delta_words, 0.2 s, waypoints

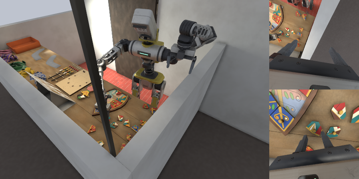R -242 888 713, 0 100 0, 95 0 -30, 46. L 235 421 654, 0 100 0, 87 0 -49, 110. Base. Camera 960, -1 66 75, 100 1 0

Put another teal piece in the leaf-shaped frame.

R down 5 B500500500
